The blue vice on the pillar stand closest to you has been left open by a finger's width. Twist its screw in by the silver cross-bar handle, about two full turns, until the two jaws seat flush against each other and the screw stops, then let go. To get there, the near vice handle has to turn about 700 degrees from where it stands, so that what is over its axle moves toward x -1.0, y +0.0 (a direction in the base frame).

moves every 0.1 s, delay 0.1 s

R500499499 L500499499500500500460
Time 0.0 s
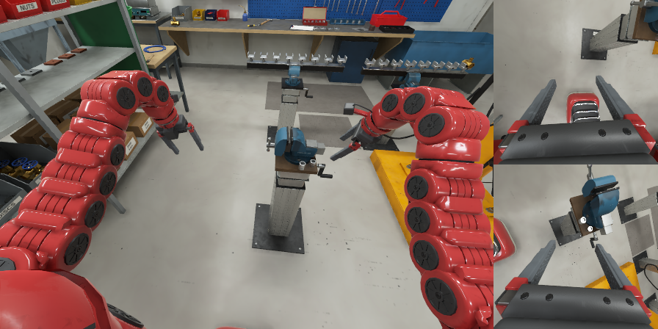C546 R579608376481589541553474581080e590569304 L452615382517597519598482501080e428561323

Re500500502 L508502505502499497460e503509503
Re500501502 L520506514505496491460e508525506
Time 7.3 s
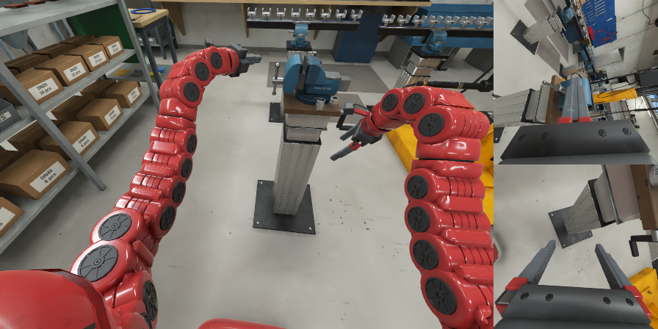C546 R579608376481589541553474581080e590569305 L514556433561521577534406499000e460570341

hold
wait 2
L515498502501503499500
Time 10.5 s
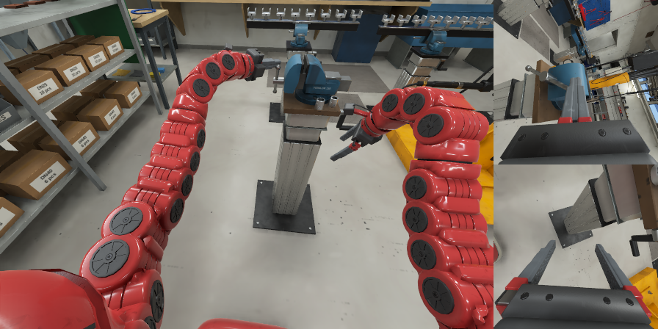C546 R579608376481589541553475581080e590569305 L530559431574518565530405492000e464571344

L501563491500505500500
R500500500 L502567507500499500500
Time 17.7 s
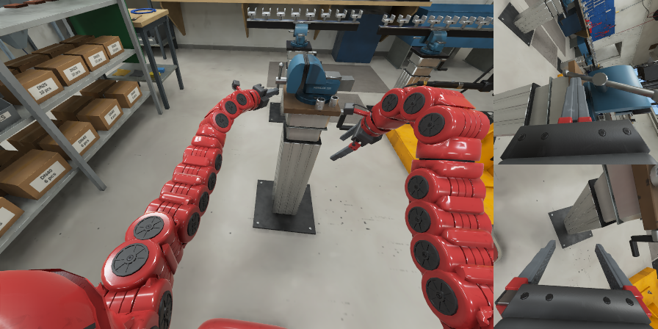C546 R578608376481589541553474581080e591569304 L533589440566517573530405495000e473589344

L467495475499498501540
L456495475498495503540
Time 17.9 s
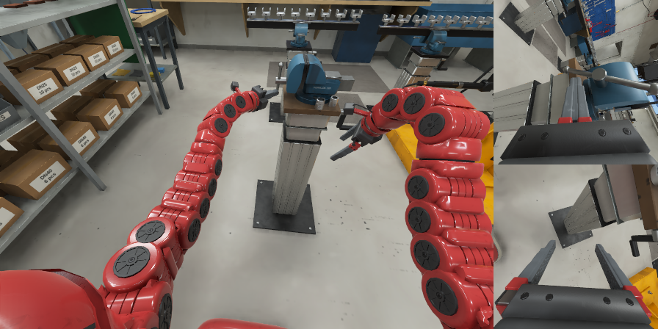C546 R578608376481589541553475581080e590569304 L532589438566517573530405495000e472594342

L448495477497492505540
L444495478496490506540
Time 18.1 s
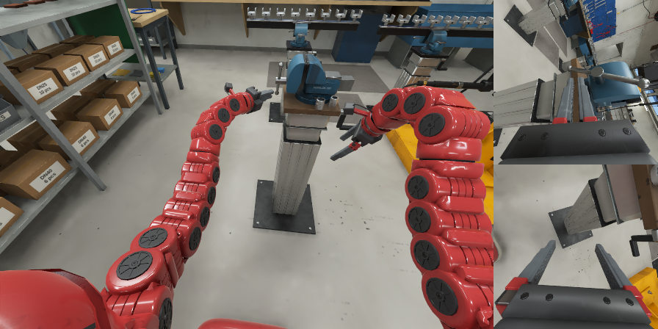C546 R578608376481589541553474581080e590569304 L525588433564519574531405497015e470598339

L446496480495490506540
L454496483496491506536
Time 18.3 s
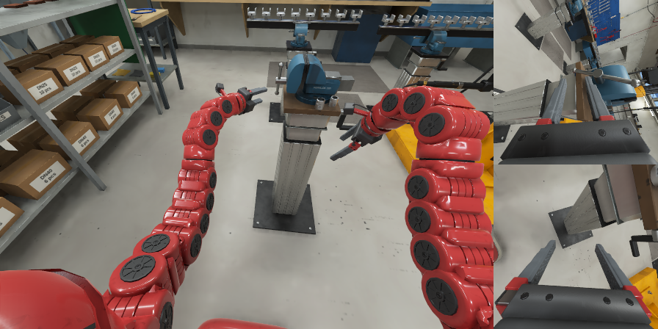C546 R578608376481589541553475581080e590569304 L516587430559522577535406500044e468601336

L467497487497494504500
L481499492498496503500
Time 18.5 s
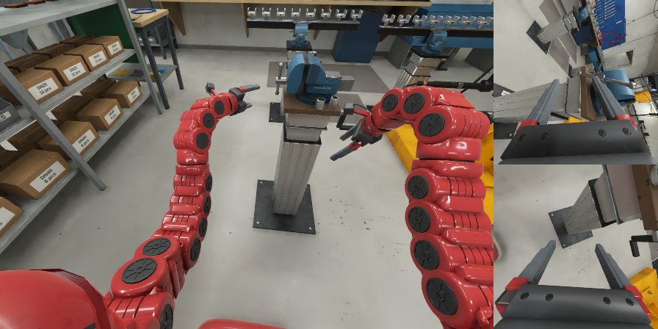C546 R578608376481589541553475581080e591569305 L508587427554526580537407504073e465601335

hold
L497499498
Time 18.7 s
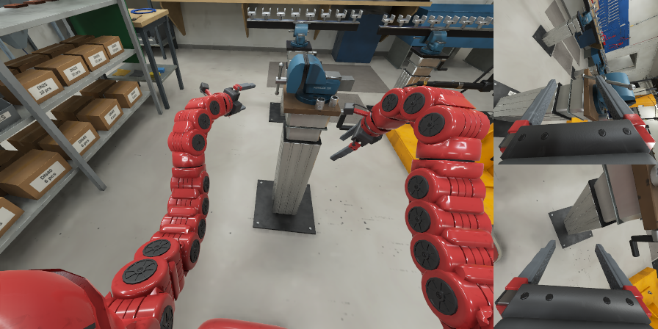C546 R578608376481589541553474581080e591569305 L504587425552527581539408506080e464602334

hold
hold
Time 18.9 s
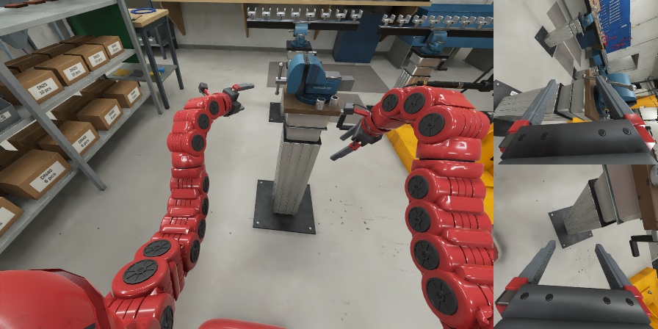C546 R579608376481589541553474581080e591569304 L503587425551528581540408507080e464601334

hold
hold
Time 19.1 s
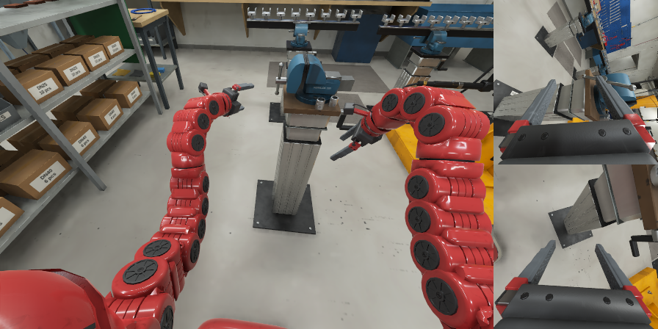C546 R579608376481589541553474581080e591569304 L503587425551529581540409507080e464601334

L499498499
hold
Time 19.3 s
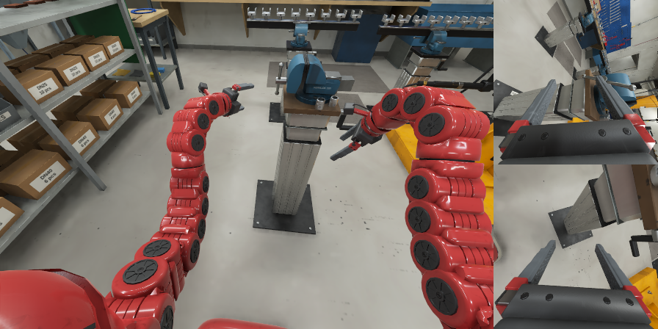C546 R579608376481589541553474581080e591569304 L503587425551529581540409507080e464601334

hold
hold
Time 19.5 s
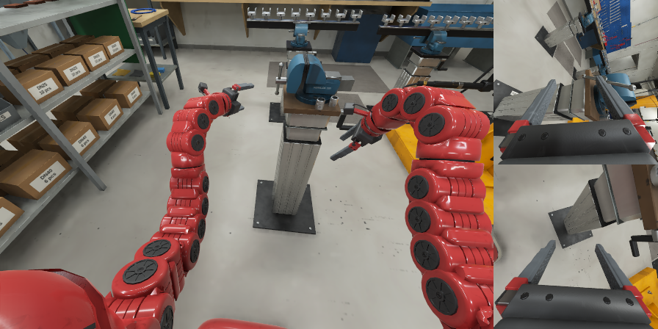C546 R579608376481589541553474581080e591569304 L503587425551529581540409507080e464601334

hold
hold
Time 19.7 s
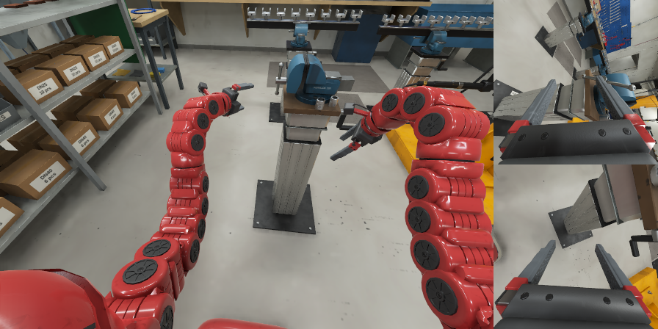C546 R579608376481589541553474581080e591569304 L503586425551529581540409507080e464601334

hold
hold
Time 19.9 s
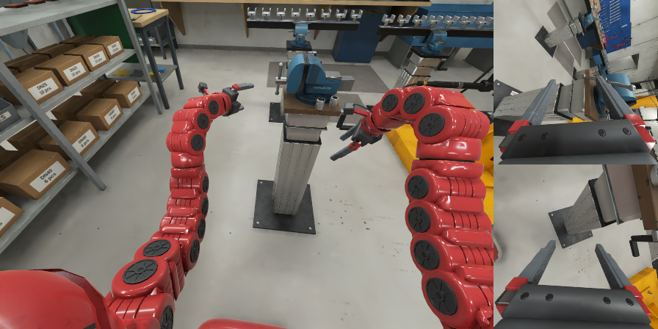C546 R578608376481589541553474581080e591569304 L503586425551529581540409507080e464601334

hold
hold
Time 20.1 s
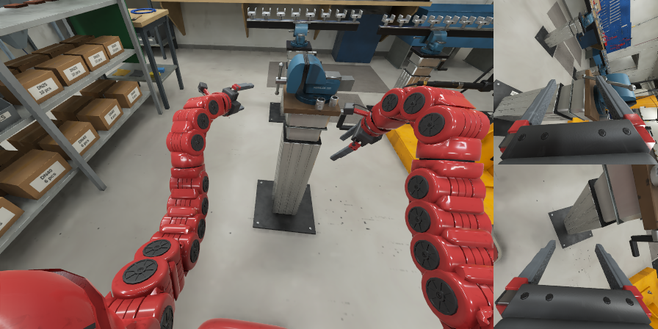C546 R578608376481589541553474581080e591569304 L503586425551529581540409507080e464601334

hold
hold
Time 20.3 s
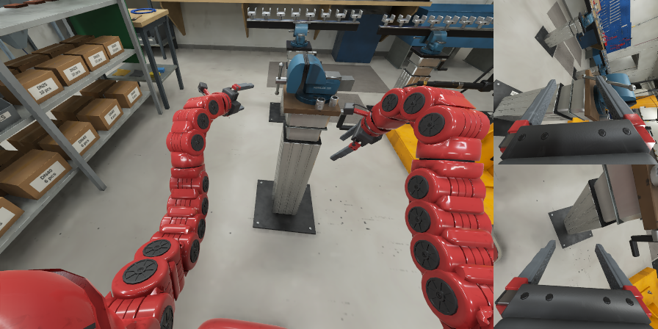C546 R578608376481589541553474581080e591569304 L503586425551529581540409507080e464601334

hold
hold
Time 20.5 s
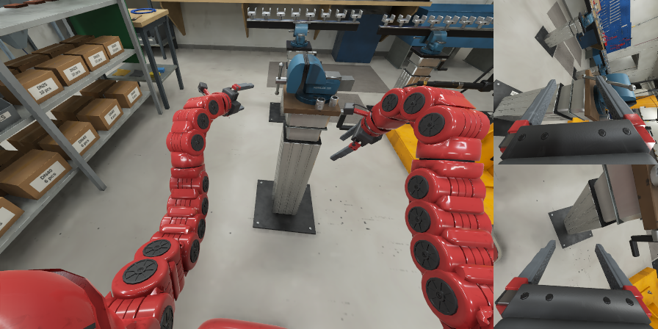C546 R578608376481589541553474581080e591569304 L503586425551529581540409507080e464601334

hold
hold
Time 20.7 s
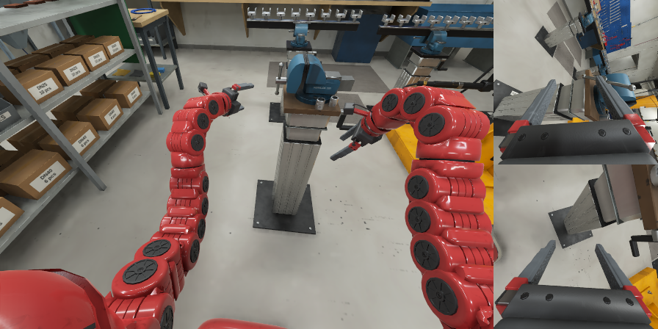C546 R579608376481589541553474581080e591569304 L503586425551529581540409507080e464601334

hold
hold
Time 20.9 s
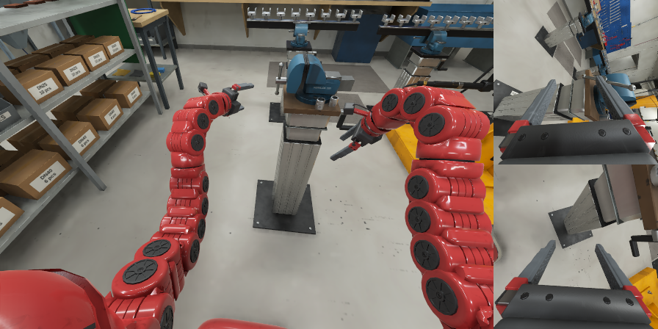C546 R579608376481589541553474581080e591569304 L503586425551529581540409507080e464601334

done
